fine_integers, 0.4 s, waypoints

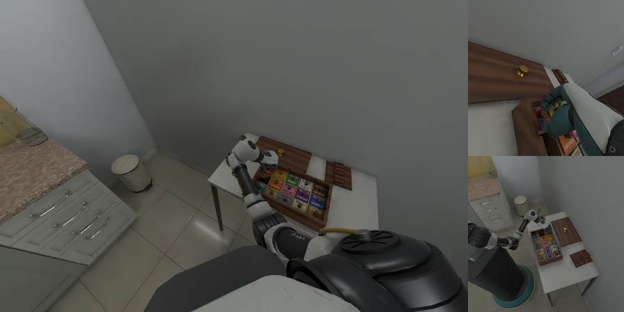R 474 -369 78, -2 -18 -98, -3 -98 18, 22, tips 15 29 124, 24 66 125, 6 65 125, -10 41 60, -21 39 55. Base. Camera 66 -31 699, 63 -23 -74, -35 -94 0
47353,-36936,7835,29559,-513,-182,2169,1481,2904,12431,2365,6615,12529,567,6532,12504,-981,4125,6009,-2122,3928,5520,0,0,0

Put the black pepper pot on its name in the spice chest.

50122,-35072,11117,29712,2612,557,2244,1522,2739,12429,2365,6515,12529,667,6575,12502,-976,4060,6554,-2148,3907,5967,-5,5,0
